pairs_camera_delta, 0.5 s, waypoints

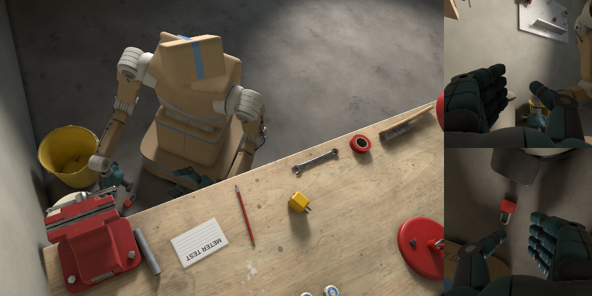R -546 215 1688, 11 54 84, -97 -11 20, 50, tips 0 -39 181, 43 36 183, 14 36 183, -14 36 183, -43 36 183. L -190 147 1342, -83 -28 -48, 0 -86 50, 50, tips 0 39 180, 43 -36 184, 14 -36 184, -14 -36 184, -43 -36 184. Camera 1707, 13 -50 -86

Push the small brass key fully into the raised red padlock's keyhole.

R: position x=+17 y=+24 z=-6 rotation rx=+2.1 ry=-19.2 rz=-24.8 grip=-1 thumb thumb_x=+0 thumb_y=+0 thumb_z=+0 index index_x=+0 index_y=+0 index_z=+0 middle middle_x=+0 middle_y=+0 middle_z=+0 ring ring_x=+0 ring_y=+0 ring_z=+0 little little_x=+0 little_y=+0 little_z=+0 | L: position x=+0 y=+0 z=+0 grip=-1 thumb thumb_x=+0 thumb_y=+0 thumb_z=+0 index index_x=+0 index_y=+0 index_z=+0 middle middle_x=+0 middle_y=+0 middle_z=+0 ring ring_x=+0 ring_y=+0 ring_z=+0 little little_x=+0 little_y=+0 little_z=+0
